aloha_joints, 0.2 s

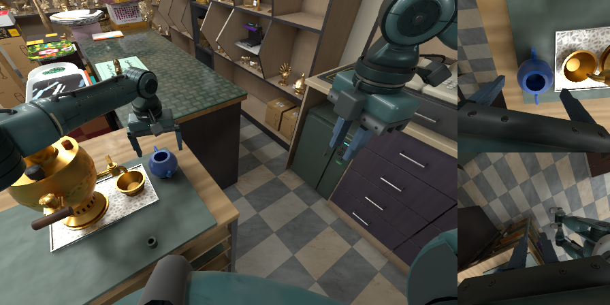R joints 135 71 -118 127 110 -94 137, 334 -289 285, 0 0 -100, -99 -10 0, 26. L joints 85 8 -93 48 88 -84 -137, 600 74 118, 1 1 -100, -3 100 1, 107. Torso joints 482. Base. Head -13 44. Camera 109 -19 544, 70 -17 -70, -23 -97 0
[1.481, 0.137, -1.624, 0.844, 1.532, -1.459, -2.395, 0.97, 2.364, 1.233, -2.062, 2.210, 1.926, -1.644, 2.393, 0.23, 0.482, 0.000, 0.000, 0.000, -0.234, 0.769]

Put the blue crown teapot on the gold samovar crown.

[1.449, 0.135, -1.625, 0.821, 1.515, -1.432, -2.544, 0.97, 2.364, 1.234, -2.062, 2.210, 1.926, -1.645, 2.392, 0.23, 0.482, 0.000, 0.000, 0.000, -0.232, 0.769]
